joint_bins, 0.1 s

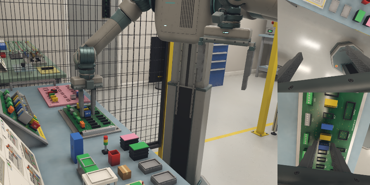R joints 30 34 -43 108 46 -104 167, 521 -235 48, 0 0 -100, -87 50 0, 38. L joints 77 58 -71 114 -93 100 -125, 542 335 298, 0 0 -100, 0 -100 0, 128. Torso joints 885. Base. Camera 1381 531 514, -82 -48 -30, -52 86 4

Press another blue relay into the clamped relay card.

129 129 129 131 130 124 129 85 128 128 128 128 128 128 128 255 128 128 128 128
